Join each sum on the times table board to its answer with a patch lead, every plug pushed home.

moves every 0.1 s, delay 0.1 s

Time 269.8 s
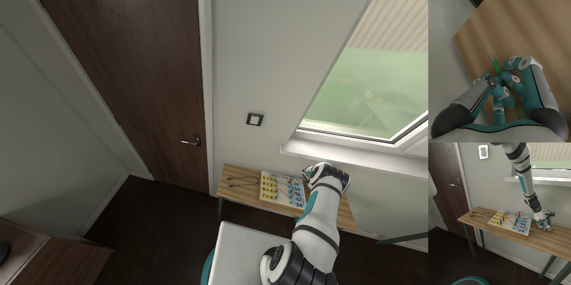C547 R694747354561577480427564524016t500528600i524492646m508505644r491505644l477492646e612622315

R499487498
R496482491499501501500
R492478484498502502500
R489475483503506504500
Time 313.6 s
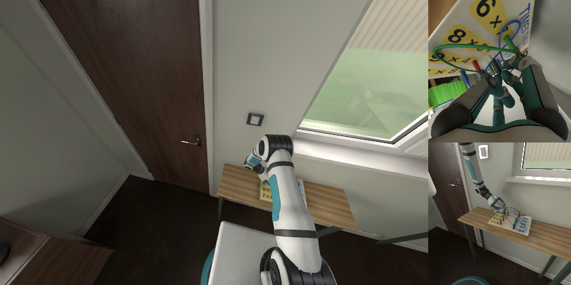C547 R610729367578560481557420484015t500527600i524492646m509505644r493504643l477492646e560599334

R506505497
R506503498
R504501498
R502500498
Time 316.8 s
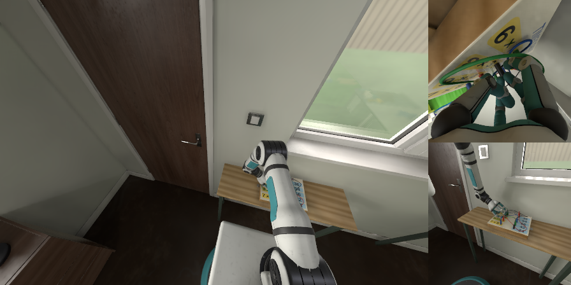C547 R610737368579558481555418483025t500528600i524492646m509514647r493515647l477493646e559609336

R500506497
R502502497
R504498497
R505495497
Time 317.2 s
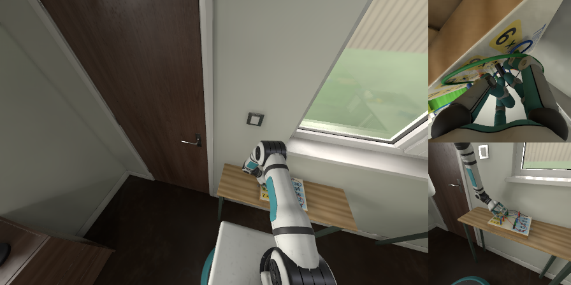C547 R610737367579558481556419484023t500528600i524492646m509513647r493513646l477492646e559608336

R505494497
R503495497m493497496r507496496
R501497498m493501498r506500497
Rm494502499r506501498
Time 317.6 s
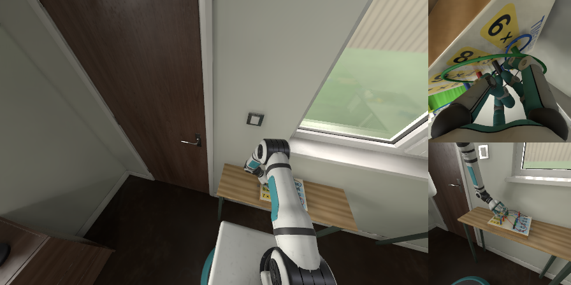C547 R612735366579559481557419484016t500527600i524492646m509506644r493506644l477492646e560605335

hold
Rm504506500r496506500
hold
Rm504506500r495505500
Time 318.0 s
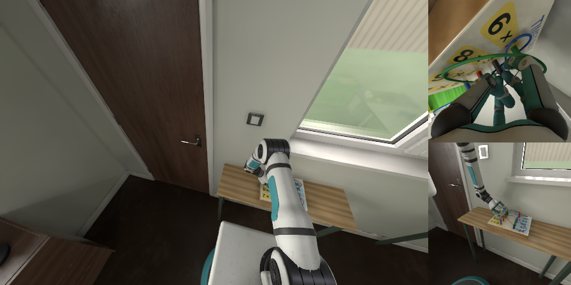C547 R612735366579559481557419483021t500528600i524492646m511509644r491510643l477492646e560605335

Rm504506500r495505500
Rm502505501r498504501
Rm499503501r500503502
Rm498501502r502500502
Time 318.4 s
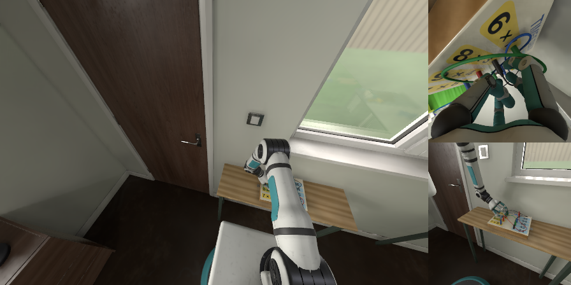C547 R612735366579559481557419483029t500528600i524492646m513515645r488515644l477492646e560605335

Rm498500502r502499502
Rm498499501
hold
R501499499
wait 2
R498496500
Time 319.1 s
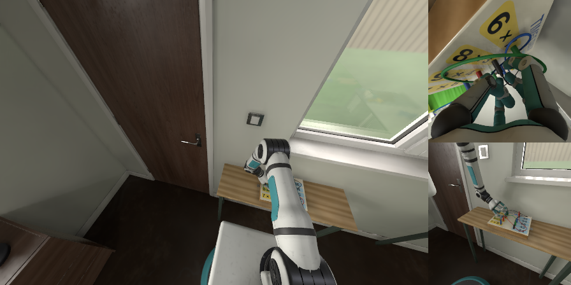C547 R612735366579559481557419483027t500528600i524492646m511514646r489514646l477492646e560605335

R494492500
R489485501
R487479502
R488473501501499500500
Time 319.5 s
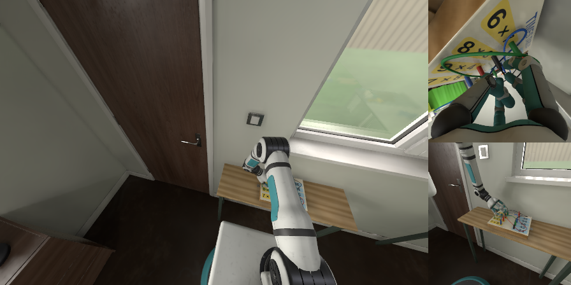C547 R607729367579559481557419483026t500527600i524492646m511514646r489514646l477492646e557600334

R490470499501498501500
R487466497501495507500
R483465495502491514500
R479469492502487519500
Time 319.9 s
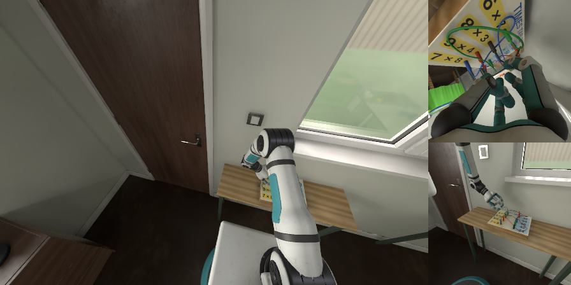C547 R601716367573567489566426487026t500528600i524492646m511514646r489514646l477492646e555582328

R477476489502486520500
R480484490501489516500
R485492492501493510500
R492497496500497505500
